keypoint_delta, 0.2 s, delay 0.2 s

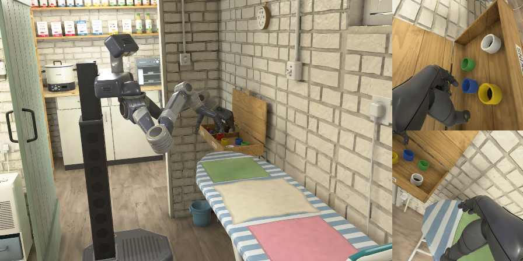R 42 473 1718, 0 100 0, 97 0 23, 96, tips 15 -12 123, 21 106 124, 4 106 125, -13 107 122, -28 104 102. L 168 563 2077, 33 91 24, -71 8 70, 37, tips 15 -11 124, 15 -83 125, 6 -44 74, -10 -40 66, -21 -39 59. Base. Camera 651, -1 26 96, 100 3 0

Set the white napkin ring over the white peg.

L496499436501504491503500481t499500500i500500500m500500500r500500500l500500499 B500500500
